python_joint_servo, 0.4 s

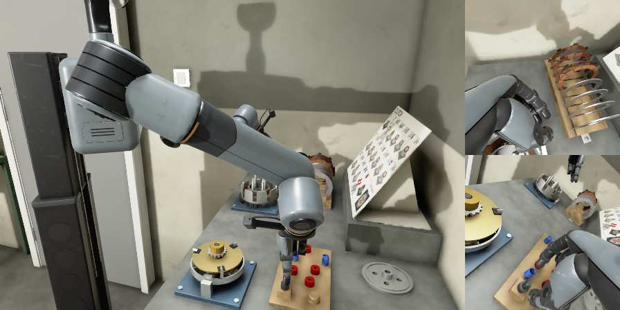R joints 33 99 -62 99 141 -46 -85, 438 -432 93, 0 0 -100, 40 92 0, 19, tips 17 22 124, 26 72 125, 6 44 75, -13 40 67. L joints 28 23 -42 104 9 -87 131, 615 54 152, 37 -56 -75, -44 -81 39, 11, tips 16 -33 123, 25 -61 124, 6 -61 125, -13 -40 67. Torso joints 715. Base. Camera 194 -963 524, 22 93 -30, 97 -23 -1
right.servo_j([0.584, 1.724, -1.090, 1.733, 2.455, -0.803, -1.486])
right.gripper.move(0.019)
right.move_thumb(0.017, 0.022, 0.124)
right.move_index(0.026, 0.072, 0.125)
right.move_middle(0.006, 0.044, 0.075)
right.move_ring(-0.013, 0.040, 0.067)
left.servo_j([0.495, 0.405, -0.729, 1.811, 0.157, -1.521, 2.291])
left.gripper.move(0.011)
left.move_thumb(0.016, -0.033, 0.123)
left.move_index(0.025, -0.061, 0.124)
left.move_middle(0.006, -0.061, 0.125)
left.move_ring(-0.013, -0.040, 0.067)
torso.move(0.715)
base.move(0.000, 0.000, 0.000)

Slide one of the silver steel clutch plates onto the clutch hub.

right.servo_j([0.584, 1.727, -1.090, 1.737, 2.455, -0.801, -1.485])
right.gripper.move(0.011)
right.move_thumb(0.017, 0.030, 0.122)
right.move_index(0.025, 0.061, 0.123)
right.move_middle(0.006, 0.044, 0.074)
right.move_ring(-0.013, 0.040, 0.066)
left.servo_j([0.672, 0.312, -0.994, 1.500, -0.197, -1.429, 2.444])
left.move_middle(0.006, -0.062, 0.125)
left.move_ring(-0.013, -0.040, 0.066)
